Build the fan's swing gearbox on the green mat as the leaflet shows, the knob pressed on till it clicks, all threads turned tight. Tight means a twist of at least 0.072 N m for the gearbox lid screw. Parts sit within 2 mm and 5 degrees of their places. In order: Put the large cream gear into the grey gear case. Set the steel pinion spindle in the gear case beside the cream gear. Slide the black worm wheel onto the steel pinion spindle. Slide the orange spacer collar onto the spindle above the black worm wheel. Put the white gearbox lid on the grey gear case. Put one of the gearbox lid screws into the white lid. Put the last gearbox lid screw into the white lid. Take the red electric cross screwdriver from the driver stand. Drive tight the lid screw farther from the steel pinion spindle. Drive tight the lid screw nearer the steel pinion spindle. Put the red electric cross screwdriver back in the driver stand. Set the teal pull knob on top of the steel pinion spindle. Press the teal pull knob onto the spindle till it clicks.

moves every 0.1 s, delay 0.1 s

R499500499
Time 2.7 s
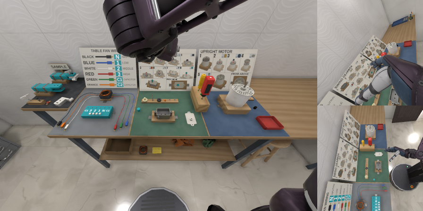C545 R493525340467535587594523526081t513490603i518589604m503590605r489590602l476588586e538482266 E497546

B504503505
B513512518
B524524534
R493502506 B532533546
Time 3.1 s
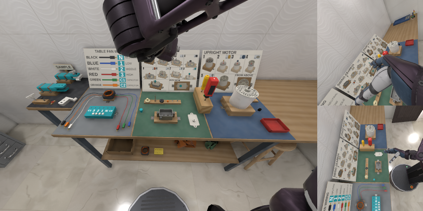C545 R493525340467535588594523526081t513490603i518589604m503590605r489590602l476588586e536482267 E497546

B537537551
B535535549
B529529541
B519518527
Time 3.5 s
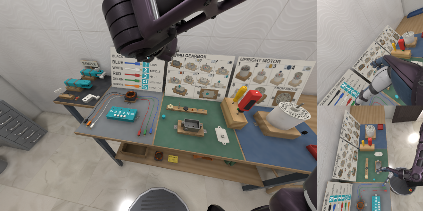C546 R493526340467536587594523526081t513490603i518589604m503590605r489590602l476588586e541482262 E497546

hold
hold
hold
hold
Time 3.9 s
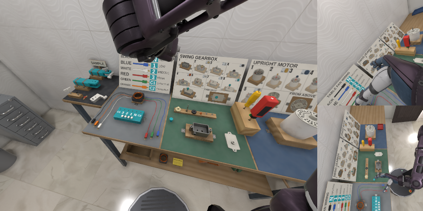C546 R493525339467535587594523526081t513490603i518589604m503590605r489590602l476588586e539482265 E497546

hold
hold
hold
hold
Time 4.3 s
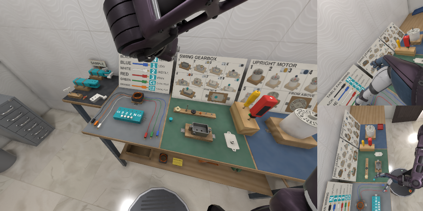C546 R493525340467535587594523526081t513490603i518589604m503590605r489590602l476588586e538482266 E497546

R499499499
R499494500e500495500
R499487500e500487500
R499479499e500480500
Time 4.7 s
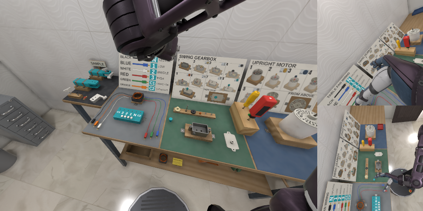C546 R493525340467535587594523526081t513490603i518589604m503590605r489590602l476588586e538482266 E497546

R499474499e501477499
R499473499e501477499
R499474500e501478499
R499478500e500479500
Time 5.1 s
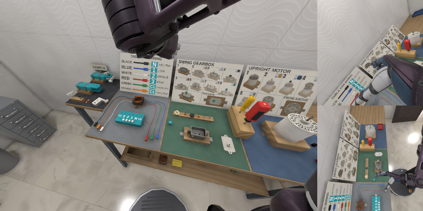C545 R493524340467536587594523526081t513490603i518589604m503590605r489590602l476588586e539483266 E497546

R499479500e500479500
R499480499e499479500
R498480499e499479500
R498481499e499479501
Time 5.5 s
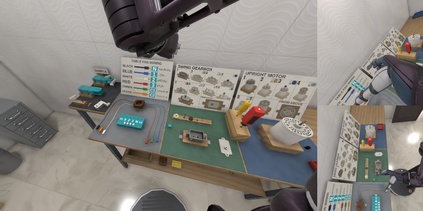C545 R493523340467535587594523526081t513490603i518589604m503590605r489590602l476588586e539482265 E497546

R499486500e499481503
hold
hold
hold
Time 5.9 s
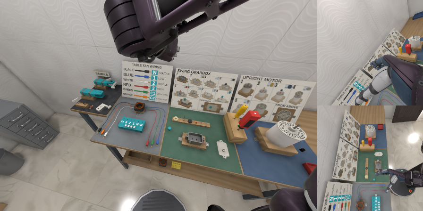C545 R493525340467535587594523526081t513490603i518589604m503590605r489590602l476588586e538482266 E497546

hold
hold
E497501
E481508
E459517
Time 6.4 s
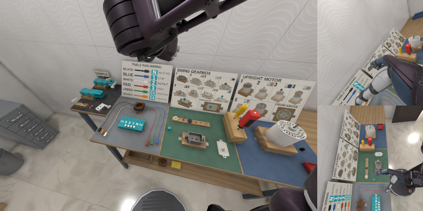C546 R493525340467535587594523526081t513490603i518589604m503590605r489590602l476588586e538482266 E497546

E443524
E447523
hold
hold
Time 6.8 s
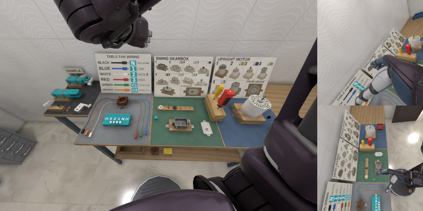C551 R469523339449535578586523546081t513490603i518589604m503590605r489590602l476588586e529480276 E485551

hold
hold
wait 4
Ri499500500m500490501r500495501l500499500
Ri497500500m500463490r500472498l501485506
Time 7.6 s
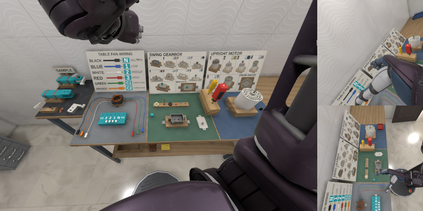C552 R465523338446535576584523549081t513490603i518589604m503589605r489590602l476588586e527480278 E483552

Ri496500500m501451470r501448478l504459500
Ri496500500m502463462r502453460l506448479
Rm502483471r501475458l504463462
Rl501486466
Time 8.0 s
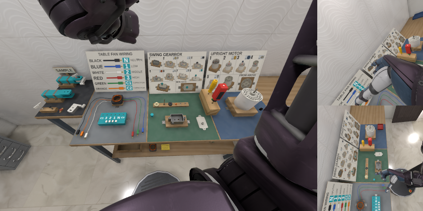C552 R465523338446535576584523549062t513490603i513588604m505539573r491535573l482538577e527480278 E483552

Rm500498494l500499482
Rm500500496r500500497
R498501499m500500497
R497505498497499502500
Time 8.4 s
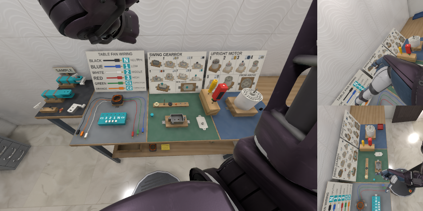C552 R465523338446535576584523549060t513489603i513588604m505537563r492534556l482532551e527480278 E483552

R493514496491498505500
R489526494484497509500e502506513
R484536490477497513500e502509517
R478542483470497517500e504513523
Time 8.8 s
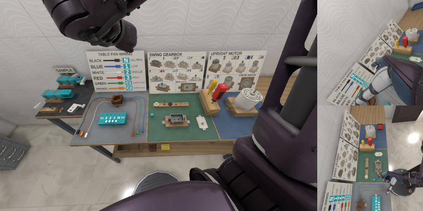C552 R462531336441542569580538546060t513489603i513588604m505536563r491534556l482532551e528481281 E483552

R472544475463497523500e507518529
R467541468457498528500e510523533
R463534462452500532500e512528536
R460520460448504536500e513533538
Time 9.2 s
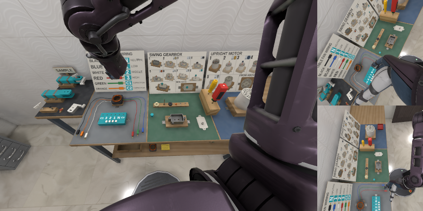C552 R449548324423548542558580515060t513489603i513588604m505536563r491534556l482532551e530488292 E483552

R459504464444510540500e515538538
R461487476441516542500e517544537
R467473495440522543500e519549535
R476466519438528542500e521554532
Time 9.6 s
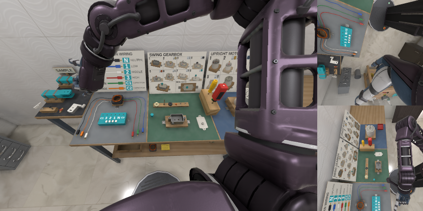C552 R435549312408528527511586450060t513489603i513588604m505536563r491534556l482532551e535502306 E483552

R490469546437535539500e522557527
R505480569436541535500e524559522
R522500585437544530500e524559516
R537523591439546525500e525557510
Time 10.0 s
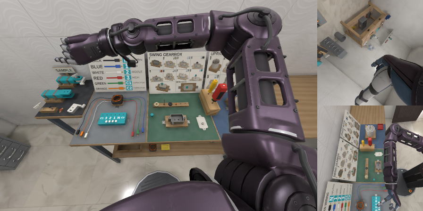C552 R431537334422515560439495421060t513489603i513588604m505536563r491534556l482532551e544523317 E483552

R552550591439549518500e527554504
R562570578441547512500e526550499
R566581557445543507500e525546496
R568588537448540502500e523542492
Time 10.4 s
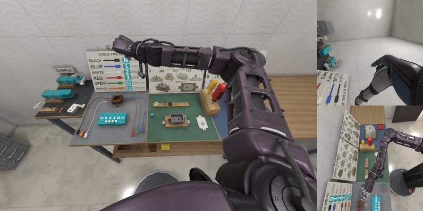C552 R454560368459560569419441504060t513489603i513588604m505536563r491534556l482532551e554544319 E483552

R566586517452535499500e522534490
R561579501457530497500e520527489
R553569489462526496500e517524489
R544555483468521496500e514518490
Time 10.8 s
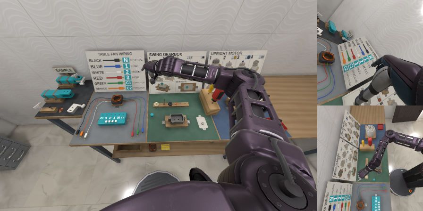C552 R481595373485594529438468572060t513489603i513588604m505536563r491534556l482532551e562558315 E483552

R534542482475516496500e511512492
R524529484481511497500e508509494
R514517489488506498500e505506496
R506507494
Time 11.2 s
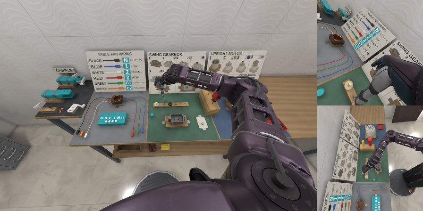C552 R494612365491600499454497589060t513489603i513588604m505536563r491534556l482532551e567565311 E483552

R501501498499501499500
hold
R499499499
hold
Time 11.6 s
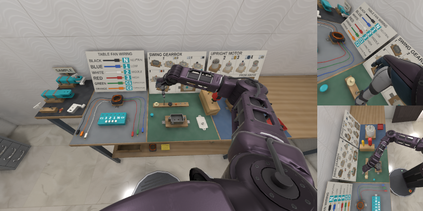C552 R495613365492600496456500590060t513489603i513588604m505536563r491534556l482532551e568565311 E483552

hold
hold
R499499498
hold
R499499498
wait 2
R499504500499500501500t500502501i500498501
R498509502499500502500t500512501i500488501
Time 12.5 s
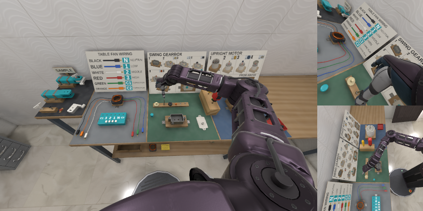C552 R495612364492600496456500590060t513489603i513588604m505536563r491534556l482532551e568565311 E483552

R497514503498500503500
R497515504498500503500t500513500i500489500
R497516503499500503500t500511500i500490500
R498517503499500503500t500512500i500489500
